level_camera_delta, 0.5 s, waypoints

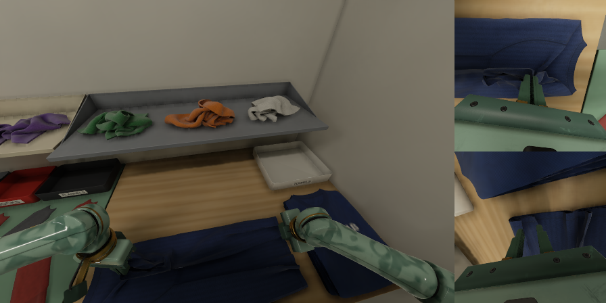R 204 573 233, -7 94 33, 19 34 -92, 26. L -292 523 113, 3 99 -11, -100 3 5, 4. Base. Head 0 40. Camera 640, 0 64 77, 100 0 0

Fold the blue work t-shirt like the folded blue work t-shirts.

R500500500 L488434557512504503502 B500500500
